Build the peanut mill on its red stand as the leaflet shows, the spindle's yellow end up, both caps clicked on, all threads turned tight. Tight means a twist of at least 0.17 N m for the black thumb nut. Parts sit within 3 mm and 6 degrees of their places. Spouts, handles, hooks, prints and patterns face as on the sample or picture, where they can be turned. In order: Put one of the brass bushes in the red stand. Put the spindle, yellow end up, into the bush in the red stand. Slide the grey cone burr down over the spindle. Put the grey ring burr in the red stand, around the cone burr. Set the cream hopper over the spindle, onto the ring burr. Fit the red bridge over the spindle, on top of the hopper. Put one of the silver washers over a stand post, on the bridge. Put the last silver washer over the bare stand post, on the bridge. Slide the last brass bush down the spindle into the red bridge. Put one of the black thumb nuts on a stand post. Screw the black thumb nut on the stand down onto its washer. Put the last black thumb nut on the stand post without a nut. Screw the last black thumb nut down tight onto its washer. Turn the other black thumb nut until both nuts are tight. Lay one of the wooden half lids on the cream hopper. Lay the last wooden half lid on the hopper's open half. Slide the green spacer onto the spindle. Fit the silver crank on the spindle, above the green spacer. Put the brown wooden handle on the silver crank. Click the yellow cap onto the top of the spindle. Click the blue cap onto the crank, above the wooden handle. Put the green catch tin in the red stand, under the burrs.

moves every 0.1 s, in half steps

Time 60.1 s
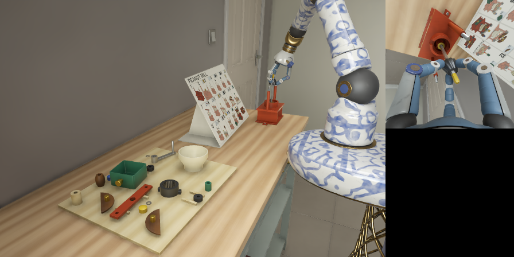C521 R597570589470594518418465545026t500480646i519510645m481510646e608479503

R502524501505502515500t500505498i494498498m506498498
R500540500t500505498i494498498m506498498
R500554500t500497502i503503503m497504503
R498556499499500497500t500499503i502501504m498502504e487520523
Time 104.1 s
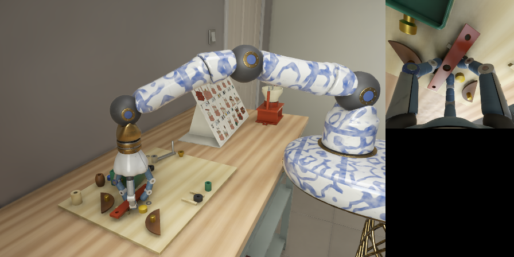C521 R457613411499600500590501456033t500474647i520513646m480513646e532526435

R500454500
R500450500
R502460501t500507498i498495499m502495499
R502476501i497495498m503495498
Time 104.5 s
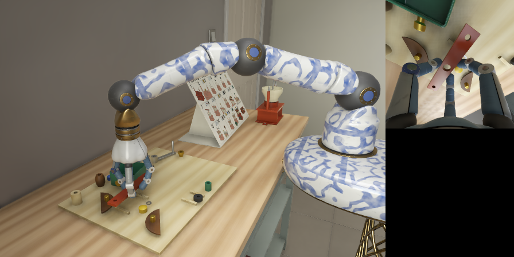C521 R457604411499600500590501456033t500474647i520513646m480513646e534522435

Rt500508497
Ri497495498m503495498
hold
Rt500507497m503494498
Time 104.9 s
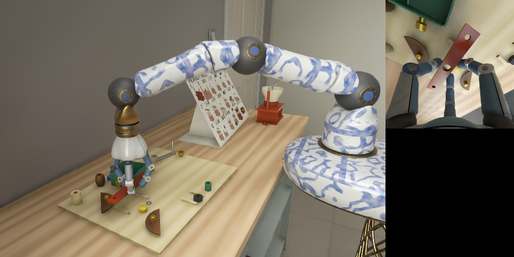C521 R457603411499600500590501456032t500474647i520513645m480512646e534522435

R501492503500502500500
R506484507500506500500
R516472519500514500500
R531462537500524500500i499495499m502495499
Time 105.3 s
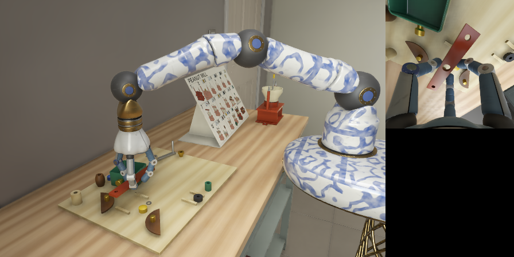C521 R459599413499600500588501452032t500474646i519512645m480512646e535517437

R547456556500534500500
R563454571498540499500
R571454580498544499500
R574456587501546498500
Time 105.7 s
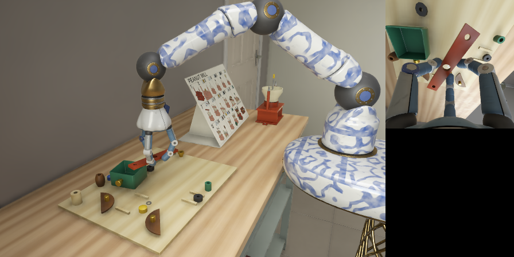C521 R473589430499600499566501425033t500474646i520512645m480512646e546498447

R576460588501548498500e567426527
R574462587499546497500e567434521
R574464587499546497500e566444523
R573466589501546498500
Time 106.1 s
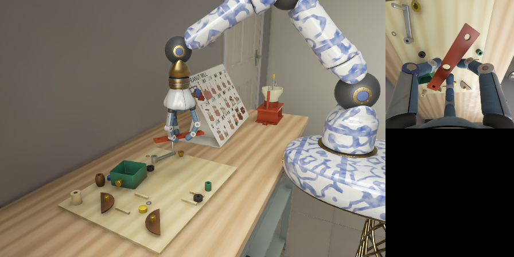C521 R490581449499600499536500407033t500474646i520512645m480512646e562482453

R572466589501546498500
R572466587501546498500
R573470589501546498500
R573470591500548500500
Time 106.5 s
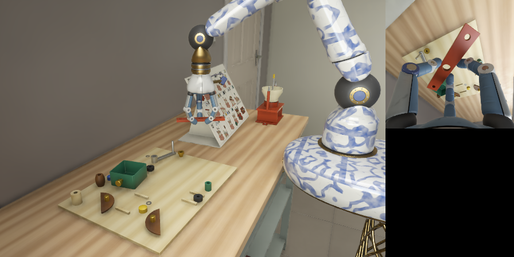C521 R506574468499600500502500400033t500474647i520512645m480512646e576474456

R571470590498548499500
R573470591499546497500
R573472591501546498500
R571472590501546498500
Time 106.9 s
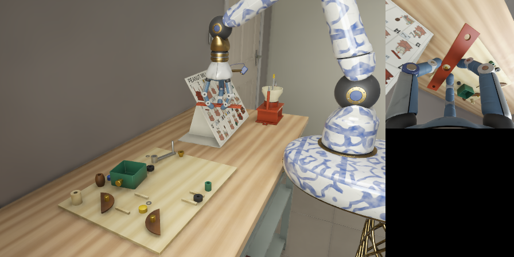C521 R522568488498600500466499406033t500474647i520512645m480512646e588469457

R570472592501546498500
R570474592501546498500
R568476592500546500500
R568476592500546500500
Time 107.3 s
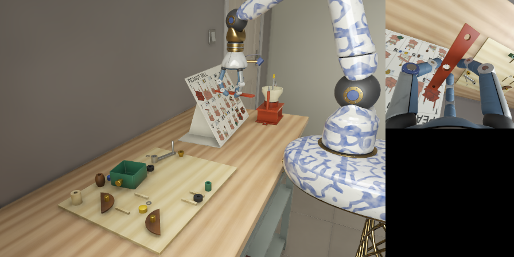C521 R535563506498600499439498421033t500474647i520512645m480512646e594468459

R568476592501546498500
R570476594501546498500
R568478593501544498500
R568478593501546498500
